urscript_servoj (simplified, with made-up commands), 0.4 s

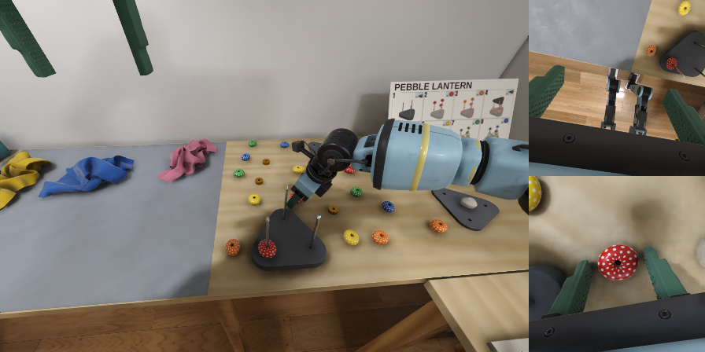R joints 127 33 -105 88 -90 56 8, 626 -126 17, 25 27 -93, 74 -67 1, 58. L joints 160 28 -90 73 -62 115 -128, 515 185 388, 0 0 -100, 0 -100 0, 110. Torso joints 314. Base. Head -4 41. Camera 227 -5 443, 76 -5 -65, -6 -100 0
right: servoj([2.2081, 0.5716, -1.8302, 1.5325, -1.5665, 0.9742, 0.1337])
right: rq_move(120)
left: servoj([2.7974, 0.4907, -1.5750, 1.2793, -1.0775, 2.0051, -2.2418])
left: rq_move(0)
set_torso([0.314])
set_base([0.000, 0.000, 0.0000])
set_head([-0.0637, 0.7069])

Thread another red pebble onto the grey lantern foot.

right: servoj([2.2087, 0.5715, -1.8312, 1.5339, -1.5704, 0.9738, 0.1422])
right: rq_move(180)
set_base([0.000, 0.000, -0.0001])
